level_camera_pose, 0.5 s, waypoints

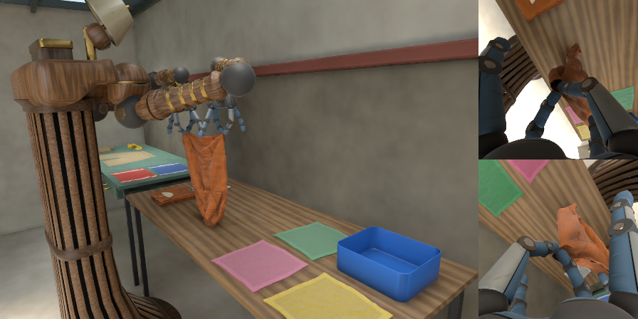R -76 187 1425, 1 100 0, -65 0 76, 0, tips 0 -11 174, 126 0 173, 0 8 172, -116 0 177. L -279 206 1596, 1 100 0, 57 0 82, 0, tips 0 12 176, 115 0 177, -1 -6 173, -116 0 177. Base. Camera 649, -1 22 98, 100 4 0
R481547606501600500435500576000t500500500i500500500m500500500r500500500 L430551649501600500557500582000t500500500i500500500m500500500r500500500 B500500500

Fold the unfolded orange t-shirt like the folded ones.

R472534596504600503435500576001t500510493i503500497m500486490 L427536645503600503569496572000t500487492i501500500m500517488
